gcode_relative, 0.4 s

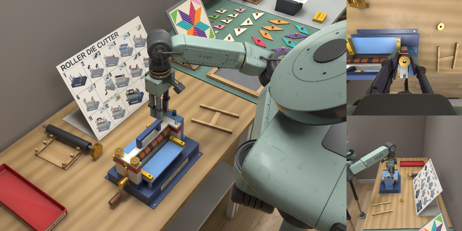R 621 -121 181, -1 -1 -100, -2 -100 1, 33. Base. Camera 59 607 1022, 42 -60 -68, -81 -58 1

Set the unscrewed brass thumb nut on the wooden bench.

G91 G1 X0.7 Y0.1 Z0.4 A0.2 B-0.3 C-51.0 S32.8
